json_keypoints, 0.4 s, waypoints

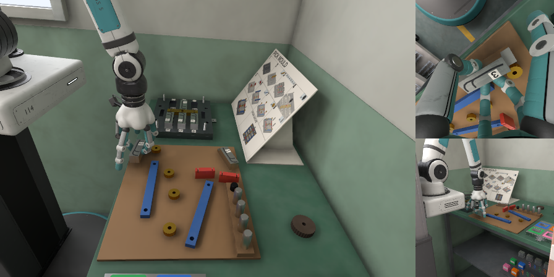R 374 60 50, 0 0 -100, 100 5 0, 26, tips 0 -20 146, 89 -29 145, 12 18 146, -12 18 146, -89 -29 145. Base. Camera 601 -517 502, -3 83 -56, 99 9 8
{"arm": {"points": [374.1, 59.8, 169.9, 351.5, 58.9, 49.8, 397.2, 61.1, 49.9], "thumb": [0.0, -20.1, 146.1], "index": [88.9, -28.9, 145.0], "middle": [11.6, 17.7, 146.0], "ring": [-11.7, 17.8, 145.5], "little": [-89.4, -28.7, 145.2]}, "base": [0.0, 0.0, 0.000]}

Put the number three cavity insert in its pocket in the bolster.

{"arm": {"points": [382.4, 137.6, 230.9, 367.2, 136.4, 110.8, 398.2, 138.3, 110.9], "thumb": [0.0, 2.0, 131.8], "index": [88.6, -28.7, 145.2], "middle": [4.5, -2.3, 134.9], "ring": [-4.8, -0.3, 135.5], "little": [-89.3, -28.6, 145.3]}, "base": [-0.2, 0.0, 0.000]}
